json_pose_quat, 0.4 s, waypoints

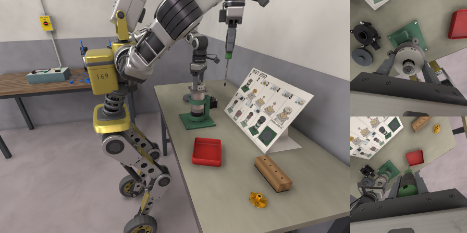R 374 -314 449, -1 0 -100, -49 -87 1, 32. L 387 -50 217, 0 0 -100, -73 -69 0, 69. Base. Camera -27 -910 565, 27 83 -49, 95 -32 -2
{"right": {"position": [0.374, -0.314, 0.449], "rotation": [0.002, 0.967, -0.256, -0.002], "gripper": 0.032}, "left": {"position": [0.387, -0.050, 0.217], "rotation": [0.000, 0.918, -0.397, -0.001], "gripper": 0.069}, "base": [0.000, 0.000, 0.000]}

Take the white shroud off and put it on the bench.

{"right": {"rotation": [0.001, 0.967, -0.254, -0.002], "gripper": 0.023}, "left": {"position": [0.386, -0.048, 0.239], "rotation": [-0.001, 0.919, -0.394, 0.001], "gripper": 0.059}}
